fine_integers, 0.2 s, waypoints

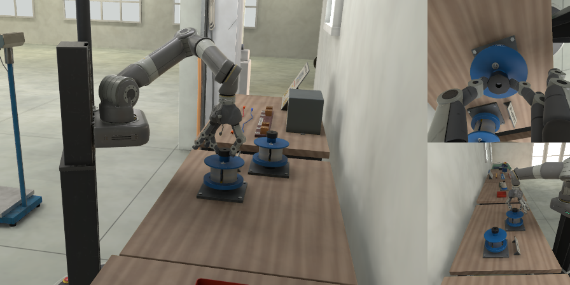R 426 -192 988, 0 -1 -100, -72 70 0, 39, tips 0 -32 175, 30 108 171, 0 30 177, -30 95 176. Base. Camera -3 -1668 1508, 24 92 -31, 97 -24 4
42634,-19179,98812,12239,-28921,80,3931,0,-3240,17527,3034,10759,17059,0,3021,17742,-3034,9523,17584,0,0,0

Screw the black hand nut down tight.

42628,-19163,98926,8546,-30208,62,2477,0,-475,16520,3034,10812,16978,0,-1065,15912,-3034,9544,17577,-4,0,-4
